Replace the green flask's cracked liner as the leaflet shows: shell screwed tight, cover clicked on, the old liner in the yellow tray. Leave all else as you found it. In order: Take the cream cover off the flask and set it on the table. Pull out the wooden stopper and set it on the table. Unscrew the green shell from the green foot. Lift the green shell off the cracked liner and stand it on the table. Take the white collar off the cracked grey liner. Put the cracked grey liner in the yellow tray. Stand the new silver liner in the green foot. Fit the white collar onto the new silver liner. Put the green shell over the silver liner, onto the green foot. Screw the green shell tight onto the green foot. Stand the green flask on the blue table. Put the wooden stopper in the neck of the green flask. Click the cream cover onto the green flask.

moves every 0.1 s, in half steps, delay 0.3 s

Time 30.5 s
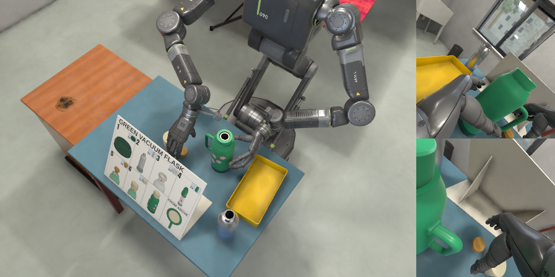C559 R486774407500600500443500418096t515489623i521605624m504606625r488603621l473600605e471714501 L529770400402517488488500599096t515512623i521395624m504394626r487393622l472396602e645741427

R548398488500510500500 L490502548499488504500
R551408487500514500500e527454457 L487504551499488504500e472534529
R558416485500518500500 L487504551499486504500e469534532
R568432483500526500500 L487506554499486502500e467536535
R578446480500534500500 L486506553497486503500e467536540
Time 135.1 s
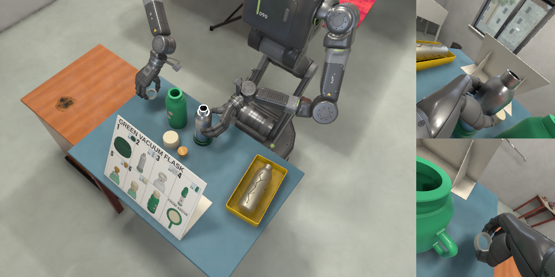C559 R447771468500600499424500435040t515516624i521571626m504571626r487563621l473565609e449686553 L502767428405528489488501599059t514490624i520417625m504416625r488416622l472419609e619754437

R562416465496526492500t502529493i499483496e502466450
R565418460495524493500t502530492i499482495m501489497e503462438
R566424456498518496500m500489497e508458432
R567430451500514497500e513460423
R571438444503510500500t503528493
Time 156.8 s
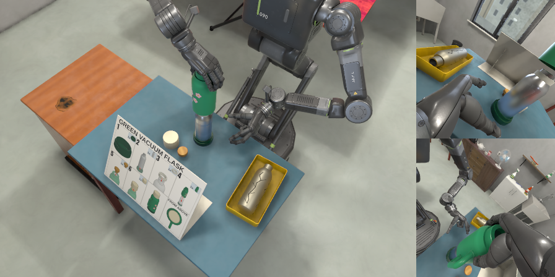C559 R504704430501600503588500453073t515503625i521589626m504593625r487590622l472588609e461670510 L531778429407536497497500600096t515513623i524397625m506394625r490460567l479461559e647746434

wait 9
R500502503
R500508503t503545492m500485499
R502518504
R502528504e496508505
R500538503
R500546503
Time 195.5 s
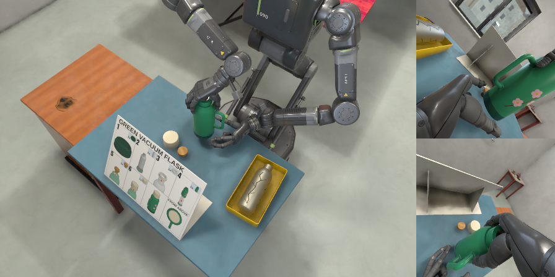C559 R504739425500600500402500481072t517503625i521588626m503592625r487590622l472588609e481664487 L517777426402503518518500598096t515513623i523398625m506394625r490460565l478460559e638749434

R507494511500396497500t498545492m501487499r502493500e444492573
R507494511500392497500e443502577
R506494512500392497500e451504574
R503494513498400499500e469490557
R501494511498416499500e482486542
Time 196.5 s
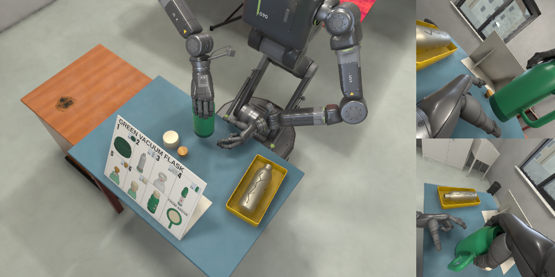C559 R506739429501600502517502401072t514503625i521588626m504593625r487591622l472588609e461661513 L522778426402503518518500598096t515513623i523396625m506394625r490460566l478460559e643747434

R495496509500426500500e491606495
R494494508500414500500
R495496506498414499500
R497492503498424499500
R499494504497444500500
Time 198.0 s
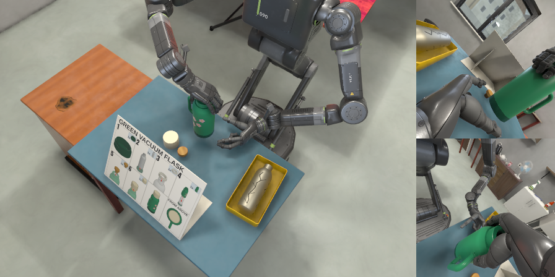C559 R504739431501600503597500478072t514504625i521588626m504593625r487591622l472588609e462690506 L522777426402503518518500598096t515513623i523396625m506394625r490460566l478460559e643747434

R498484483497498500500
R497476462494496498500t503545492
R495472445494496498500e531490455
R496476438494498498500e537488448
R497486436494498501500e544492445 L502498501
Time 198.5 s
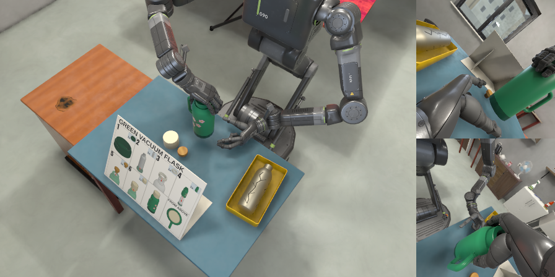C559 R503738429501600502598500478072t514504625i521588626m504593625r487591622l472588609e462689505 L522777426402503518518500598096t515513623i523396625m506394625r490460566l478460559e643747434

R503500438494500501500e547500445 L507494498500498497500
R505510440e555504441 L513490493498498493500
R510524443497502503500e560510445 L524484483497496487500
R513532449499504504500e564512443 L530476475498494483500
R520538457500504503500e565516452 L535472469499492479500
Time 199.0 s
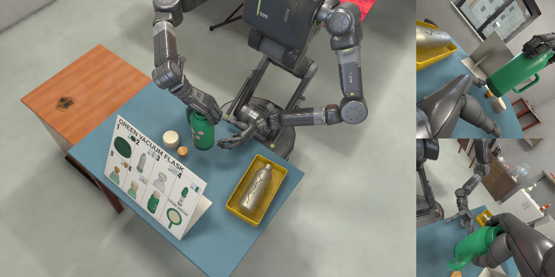C559 R503735414502600498598497480072t515504625i521588626m504593625r487591622l472588609e472688492 L523777425402504518518500598096t515513623i523396625m506394625r490460566l478460559e644747434

R523540465500506503500e559516458 L538470469498492478500
R530534475500504503500 L538470469498492478500
R536526488500502503500 L538472469498492478500
R544512500 L538472469498492478500
R547504509 L538472469498492478500
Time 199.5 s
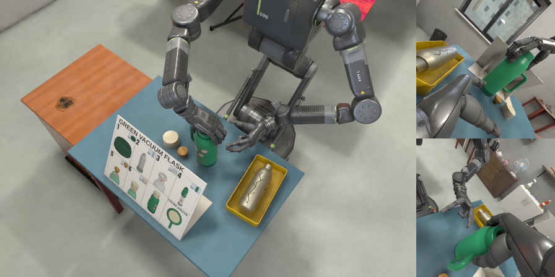C559 R507744401501600499597499477072t515504625i521588626m504593625r487591622l472588609e489692479 L531773418403519512512498599096t515513623i523396625m506394625r490460566l478460559e652739429

R545496518500498500500 L538470469498492478500
R539496521 L536470468498494478500
R530498517498498499500 L538470469498494478500
R518506512 L538472469496492479500
R507512508 L534476474498492480500
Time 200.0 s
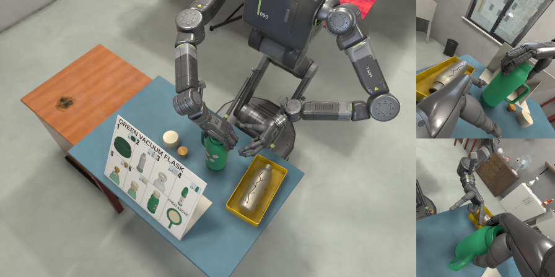C559 R517749400499600500597501477072t515504625i521588626m504593625r487591622l472588609e490694479 L541767410408538505505498600096t515513623i523396625m506394625r490460566l478460559e659727423

R502516504 L527478476498494483500
R500514503 L518482484498496486500e504462483
R500512503e507504495 L513488490e498464480
R500506503e505500497 L505494497e496476486
R500500503e504500495
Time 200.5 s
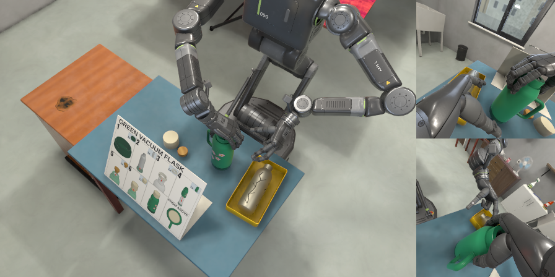C559 R522752402500600499597500478072t515504625i521588626m504593625r487591622l472588609e488697481 L550761402416554499499499600096t515513623i523396625m506394625r490460566l478460559e664715419

R500498503e503500497
Re503498497 L499496504498500499500
hold
hold
hold
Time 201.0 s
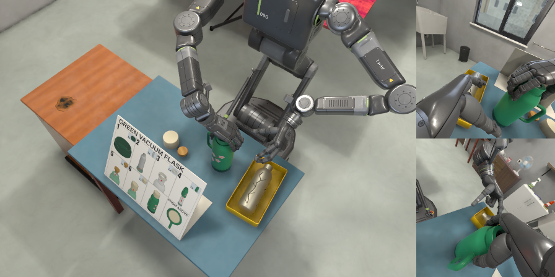C559 R522755402500600499597500478072t516504625i521588626m504593625r487591622l472588609e488698480 L552761400418557498498500600096t515513623i523396625m506394625r490460566l478460559e664710417

hold
R500500503500500500500t500535496i499482499m500490499r501495500
Rt500512500i500494500m500496500r500498500
Rt500499500i500501500m500501500r500501500
R499498504t500499500i500501500m500501500r500501500l500502500
Rt500499500i500502500m500502500r500502500l501500500
Rt500499500i500502500m500502500r500503500l500503499
Rt500495500i500507500m500505500r500507500l500507498
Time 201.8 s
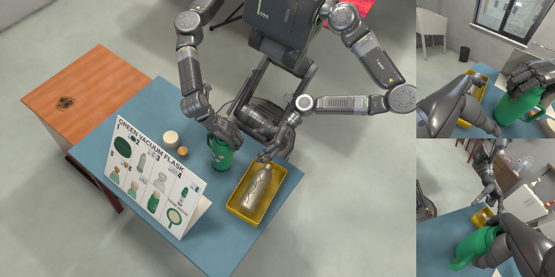C559 R522755402500600499597500478076t516501625i522589626m504594625r487592621l472588609e489698480 L552760400418557498498500600096t515513623i523396625m506394625r490460566l478460559e664710417

R500496503t500492500i499510500m500508500r500509500l499511496
R500492503m500505500l500509496
R500484503500502500500
R500472503500510500500i500501500
R500462503500524500500
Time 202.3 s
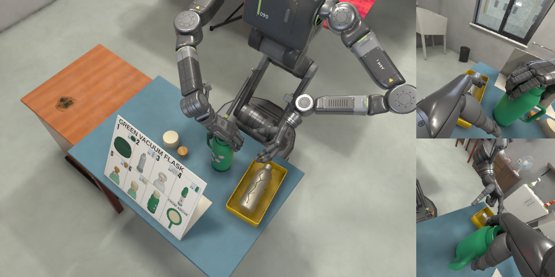C559 R522755403500600499597500478092t515494625i521599626m504601625r487600622l472597606e488698480 L552760400418557498498500600096t515513623i523396625m506394625r490460566l478460559e664710417

R499454502500548500500e451466530
R497452503500570500500e440450539
R499454504498580499500e445430543
R502456504498582499500e466412529
R500460503501580498500e488400518
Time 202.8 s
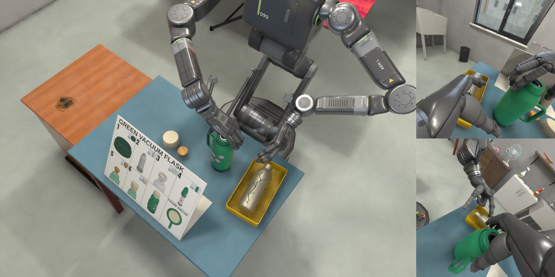C559 R522747402499600500589501455094t515492624i521601626m504602625r487602622l472601604e482693484 L552760400418557498498500600096t515513623i523396625m506394625r490460566l478460559e664710417

R496468502501578498500
R486480502501574498500
R472504500504564498500
R456528498507554498500
R436550497507544498500e494526498 L499498502
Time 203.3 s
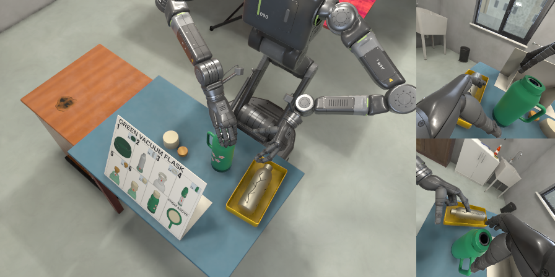C559 R521738402499600500541500409094t515492624i521601626m504602625r487602622l472601604e475671491 L552760400418557498498500600096t515513623i523396625m506394625r490460566l478460559e664710417

R424558498504538498500e482554503
R419566502503538497500
R421564506501540498500e480558509
R423564513499542502500e482552509
R428566519497546503500
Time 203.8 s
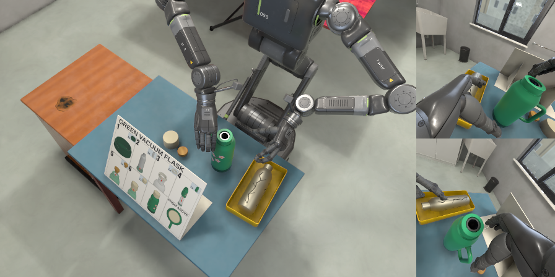C559 R507748401502600505500505400094t515492624i521601626m504602625r487602622l472601604e475670491 L552760400418557498498500600096t515513623i523396625m506394625r490460566l478460559e664710416

R434564524496548505500
R440566526496546505500
R453562524495538503500
R467558519495530503500
R482550513497518503500
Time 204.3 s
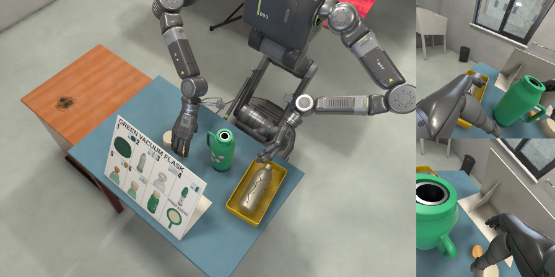C559 R489765405502600503461503408094t515492624i521601626m504602625r487602622l472601604e471682493 L552760400418557498498500600096t515513623i523396625m506394625r490460566l478460559e664710417

R492540509500508503500
R499526504e502530504
R500512503
hold
hold
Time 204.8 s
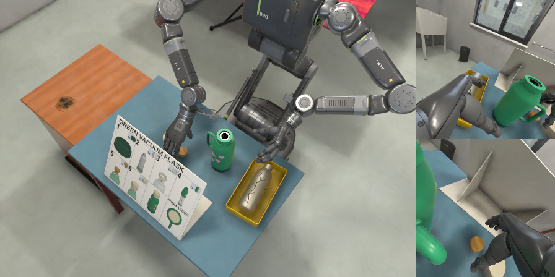C559 R482779408500600500445500416094t515492624i521601626m504602625r487602622l472601604e471691494 L552760400418557498498500600096t515513623i523396625m506394625r490460566l478460559e664710417

hold
R500502503t500504500i500496500m500495500r500495500l500497502
R500508503t500510500i500491500m500490500r500490500l500492504
R500516503t500511500i500489500m500488500r500488500l500491504
R500522503498502499500t499510499i500490499m500488500r500488500l500491503
R500524503t499504500i500497500m500495500r500495500l500496501
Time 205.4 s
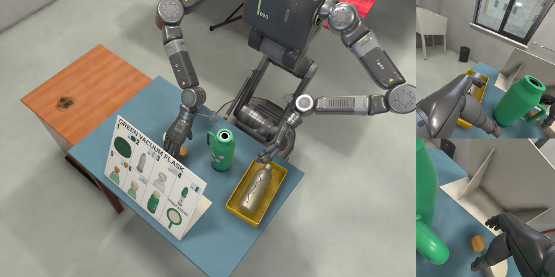C559 R482780408500600500445500416089t516495625i521598626m504599625r487599622l472599605e471694494 L552760400418557498498500600096t515513623i523396625m506394625r490460566l478460559e664710417

R500522503t500505500i500496500m500496500r500496500l500496501
R500514503t500505500m500499500
R500508503t501517499i500491500m500496500
Rt500501500i500498500m500499500
hold
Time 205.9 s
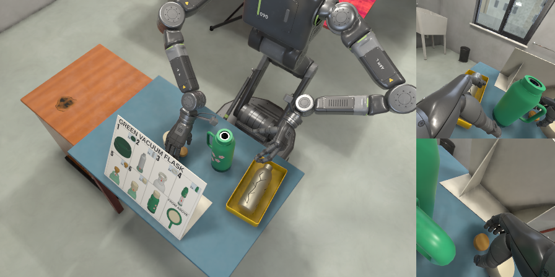C559 R482786408500600500445500417064t515507625i521587626m504586625r487586622l472588609e472698494 L552760400418557498498500600096t515513623i523396625m506394625r490460566l478460559e664710417

R500498503
hold
Ri500501500
Rt500505500i500495500m500494500r500494500l500495500
R499500502t500511500i500489500m500489500r500489500l500489500
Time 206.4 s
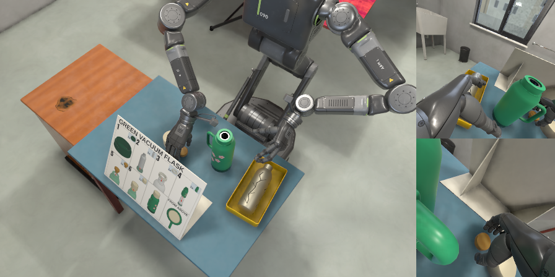C559 R483787408500600500445500417059t515510624i521584626m504584625r487585622l472587609e472699494 L552760400418557498498500600096t515513623i523396625m506394625r490460566l478460559e664710417

Rt500511500i500488500m500488500r500488500l500489500
R500498503t500511500i500488500m500488500r500488500l500490500
R500494503t500510500i500494500m500495500r500495500l500491500
Rt500505499i500496499m500499499r500495500l500495500
Rt502522494i500488497m500495498l500497500
Rt504537486i499479493m500490496
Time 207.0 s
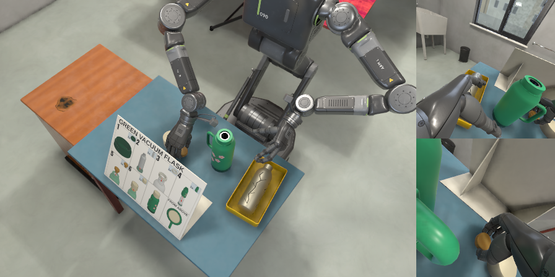C559 R483787408500600500445500417037t515520625i521572626m504572626r487572622l473574610e473700494 L552760400418557498498500600096t515513623i523396625m506394625r490460566l478460559e664710417

Rt505541483i499476492m500488496
Rt504541482i499473491m501485495r500498500l500498500
R500494503t504540483i499472491m501484495r500497500l500497500
R500486503t504539483r500497500
R500472503
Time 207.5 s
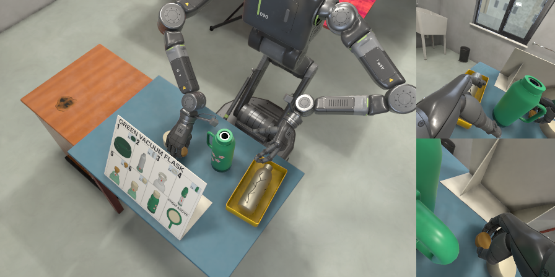C559 R483787408500600500445500417033t515524624i521572626m504572625r487567622l472569610e472699494 L552760400418557498498500600096t515513623i523396625m506394625r490460566l478460559e664710417

R503454503499500502500t504538484i497473491
R510436503499500504500t504536486i497474492m501485495e492456501
R521422506501502508500t504534487i498475493e497446495
R532412508501504511500t504533488i500476493m501486496e503440490
R545400508500506513500t503532489m501487496e510438485
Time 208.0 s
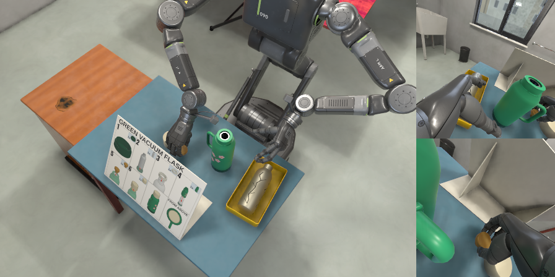C559 R483782408500600500445500417033t515524624i522572626m504572625r487564622l472566610e471697495 L552760400418557498498500600096t515513623i523396625m506394625r490460566l478460559e664710417

R550394505499506514500t502530489i499477493e515434484
R553392501497506513500t502529490i498478493e521440481
R551394495495506509500t502528491i498479494m500488496e525440482
R549398490495506503500t503531489i499478493m500487496e525446484 Le500496500
R549404483494506498500t503535487i499476493e527452483 Le501496498
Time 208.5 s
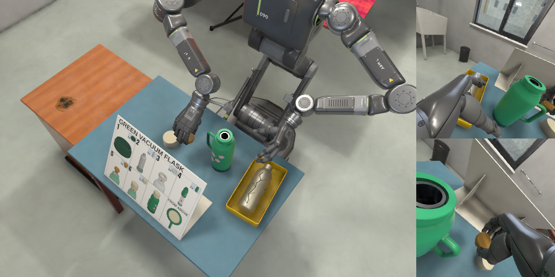C559 R491760409490599499442493419033t516524624i522572626m504572626r487563622l472566610e472682493 L552760400418557498498500600096t515513623i523396625m506394625r490460566l478460559e664710417

R556420481496508492500m501487496e534464476
R563430473499514489500t503536486i499475492m501486496
R569442471501518486500
R568462473503518484500
R559482478503516487500e544520464
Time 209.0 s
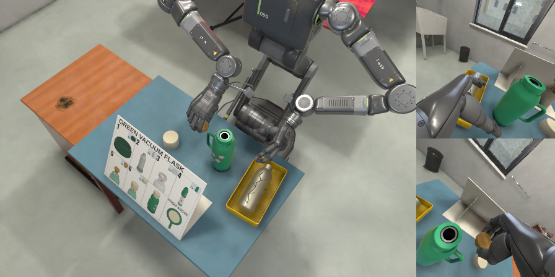C559 R504735406488599495437489423033t516523624i521572626m503572626r487563622l472566610e478669488 L552760400418557498498500600096t515513623i523396625m506394625r490460566l478460559e664710416

R543500485503512490500t503535487i499476492e534534471
R525514494502508494500e518540481
R508516499t503534487m501487495e510530488
R502514501e502528494
R499504502500500500500
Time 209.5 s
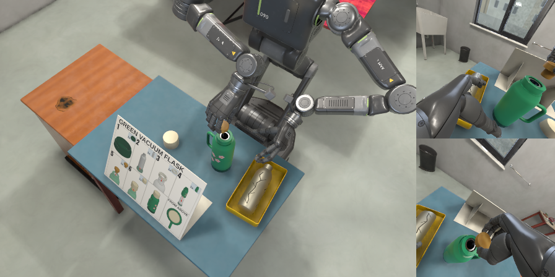C559 R520728400499600499426498432033t515523624i522571626m504571626r487563622l472566610e490670480 L552760400418557498497500600096t515513623i523396625m506394625r490460566l478460559e664710416

hold
hold
R500498503
Rt503536486
hold
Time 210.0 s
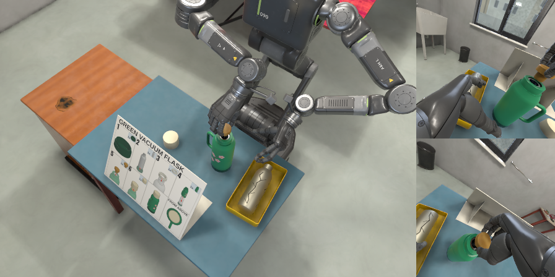C559 R521731399500600500425500434033t515523624i522571626m504571625r487563622l472566610e491676478 L552760400418557498498500600096t515513623i523396625m506394625r490460566l478460559e664710416

R500500503
R500504503497500500500e498518499
R500506503e498522499
R499508504497500500500e498524499
R499508504e497524500
R499512504e498526499
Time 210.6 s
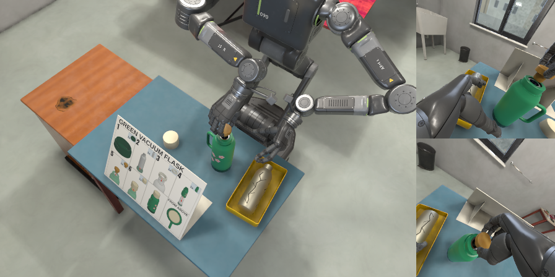C559 R522732399500600499425499434033t515523624i522571626m504571626r487563622l472566610e490677478 L552760400418557498498500600096t515513623i523396625m506394625r490460566l478460559e664710416

R500514503e503526497
R502514501e504524498
R500514503
R499512504
R499508504
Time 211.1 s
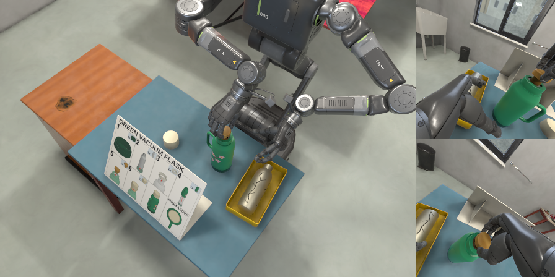C559 R522735399500600498425498434033t515523624i522571626m504572625r487563622l472566610e489683479 L552760400418557498497500600096t515513623i523396625m506394625r490460566l478460559e664710416

Rt504536486i498475492m501486495
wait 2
R499508504
R499514504
R499524504
R500530503
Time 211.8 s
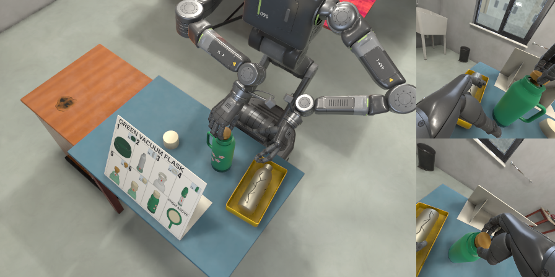C559 R522736399499600498425498434033t515523624i523571626m505572625r487563622l472566610e490685479 L552760400418557498498500600096t515513623i523396625m506394625r490460566l478460559e664710416

R500528503
R499522504t504537485i498476492m500487496
R499520504
R497514503t504539484i498475492m500486496
R497508503
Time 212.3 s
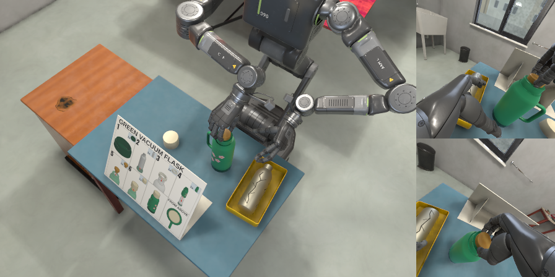C559 R522739399499600497425498434033t515523624i523571626m505572625r487563622l472566610e490687478 L552760400418557498498500600096t515513623i523396625m506394625r490460566l478460559e664709416

R497502503i498474492
R499500504
Rt504537485i497476492
hold
Rt504536486m500487496
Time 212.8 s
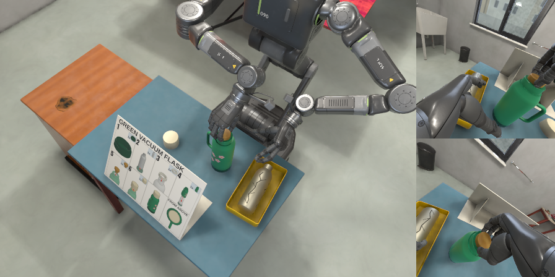C559 R522739399499600498425498434033t515524624i523571626m504572625r487563622l472566610e490687479 L552760400418557498498500600096t515513623i523396625m506394625r490460566l478460559e664710416

hold
R497502503t502519495i500487497m501493498
R497504503t499500500i501500500m501500500
Rt500499500i500501500m501501500r500501500l500501500
R500502503t500499500i500502500m500502500r500502500l500502500
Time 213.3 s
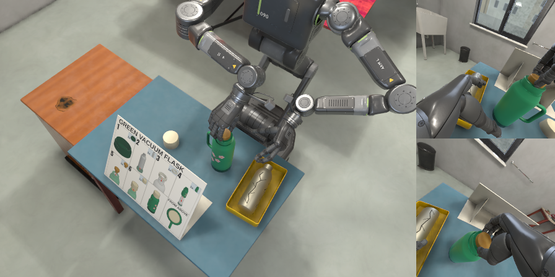C559 R522739399499600498425498434033t515524624i520572626m503572626r487563622l472566610e490687479 L552760400418557498498500600096t515513623i523396625m506394625r490460566l478460559e664710416

Rt500499500i500502500m500503500r500503500l500503500
Rt500498500i500503500r500504500l500504500
R499496504t500491499i500507499m500509500r500511500l500512500
R499490504t500488500i500511499m500517500r500516500l500518500
R495482503t500485500i500514499m500522499r500520500l500517499
R491476505500502500500t500484501i500516500m500517500r500520500l501515497
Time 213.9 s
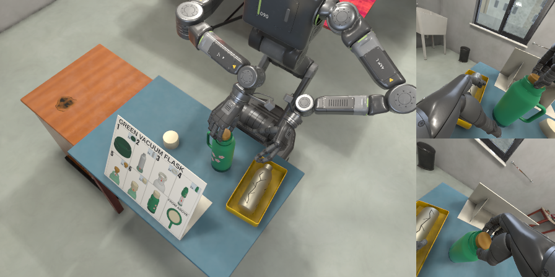C559 R522739399499600498425498434039t515520624i521575626m504574625r487567622l472569610e490687478 L552760400418557498498500600096t515513623i523396625m506394625r490460566l478460559e664710416

R476486514t500486500i500513500m500511500r500516500l500511496
R458506523500504500500m500503500r500510500l500509497
R438530529500506500500e458510530
R423550535501508498500l499504498e450520540
R413562541501508498500e446528544
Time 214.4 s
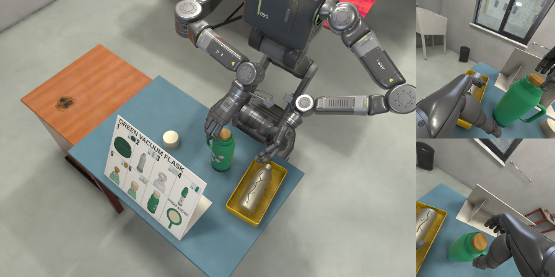C559 R520736400499600498425498434084t515498625i521596625m504599625r487595622l473594607e488686479 L552760400418557498498500600096t515513623i523396625m506394625r490460566l478460559e664709416

R412566542501508498500e448532548
R414566543500508500500
R414562543500510500500
R414566543500510500500
R412566542500508500500e467528548
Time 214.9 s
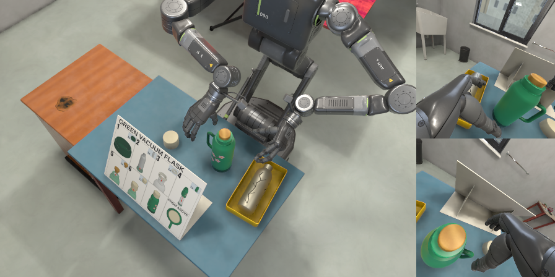C559 R500749408500600499421499439089t515495624i521599625m504599625r487599622l472599605e475691490 L552761400418557498498500600096t515513623i523396625m506394625r490460566l478460559e664710416

R417566539501508498500e473524543
R428564535500506500500
R446558526500506500500
R467552519
R485536509
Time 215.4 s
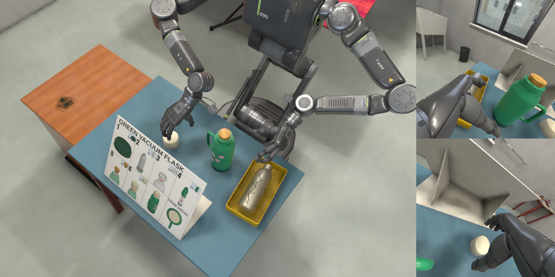C559 R479766418500600499416500445089t515495624i521599625m504599625r487599622l472599605e466699502 L552760400418557498498500600096t515513623i523396625m506394625r490460566l478460559e664710416

R493524505
R499512502
hold
hold
hold
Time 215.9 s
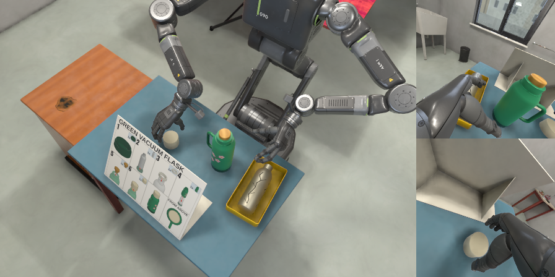C559 R470778422501600500415500447089t515495624i521599625m504599625r487599622l472599605e464705506 L552760400418557498498500600096t515513623i523396625m506394625r490460566l478460559e664710416

R500502503t500502500i500498500m500499500r500496500
R500510503t500512502i499493501m500496501l501497502
R500522503t500503500i500497500m500497500r500500499l500503499
R499528502t500508501i500496501m500497501r500499500l500499501
R499532504502500501500t501518500i500490501m500494500l500497501e509510492
R499528504t500498500i500501500m500499500
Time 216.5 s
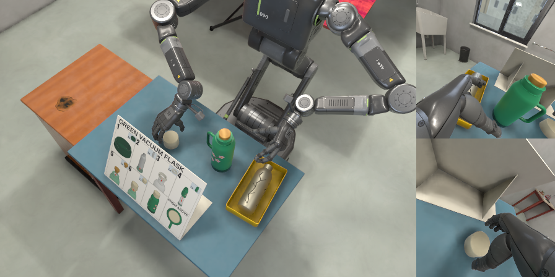C559 R470780422500600500415500447084t515498625i521596625m504598625r487596622l472599605e465706506 L552760400418557498498500600096t515513623i523396625m506394625r490460566l478460559e664710416

R500520503t500492499i500503499
R499512502l500498501
R500504503
Ri500501500
Rl500501500
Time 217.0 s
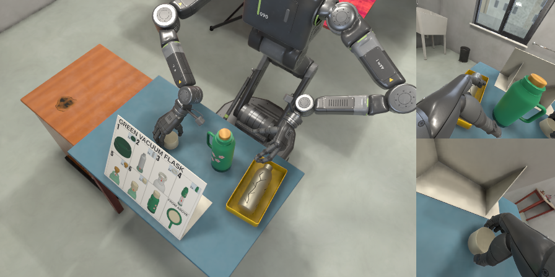C559 R470787422500600501415500448074t515504625i521593626m504594625r487595622l472595606e467709505 L552760400418557498498500600096t515513623i523396625m506394625r490460566l478460559e664710416

hold
R499498502
Rt500505500i500494500m500494500r500495500l500490502
R499500502t500510500i500489500m500489500r500490500l500489502
Rt500511500i500488500m500488500r500489500l500490501
R500498503t500511500i500488500m500488500r500489500l500494500
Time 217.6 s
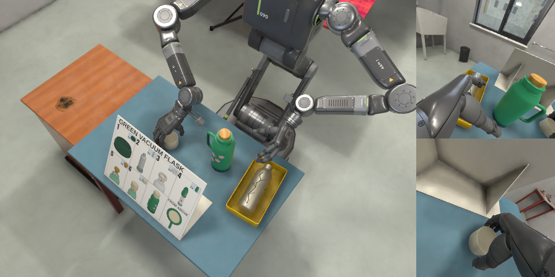C559 R470788422500600500415500447080t515500625i521594625m504594625r487595622l472595607e467709505 L552760400418557498498500600096t515513623i523396625m506394625r490460566l478460559e664710416

R500496503t500505500i500489500m500489500r500489500l500494500
Rt501515499i500494499m501498499r500496500l500499500
Rt502534494i499488498m501496498
Rt503548487i499482496m501492497
Rt503542488i499478496m500488497
